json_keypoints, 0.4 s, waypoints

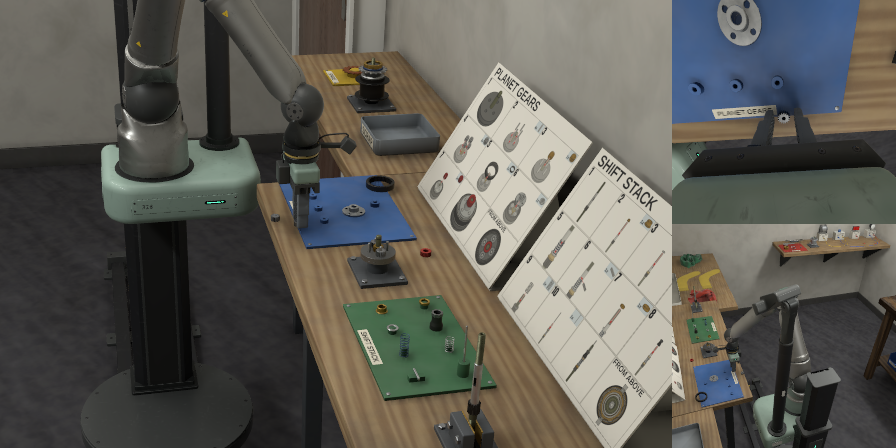R 361 252 18, 0 0 -100, 100 1 0, 28. Base. Camera 2030 -78 865, -87 21 -45, 22 98 3
{"arm": {"points": [361.7, 252.4, 137.6, 337.2, 252.2, 17.7, 385.3, 252.8, 17.6]}, "base": [0.0, 0.0, 0.000]}

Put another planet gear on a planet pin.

{"arm": {"points": [361.7, 252.5, 137.5, 351.2, 252.5, 17.5, 371.4, 252.7, 17.5]}, "base": [0.1, -0.2, 0.000]}
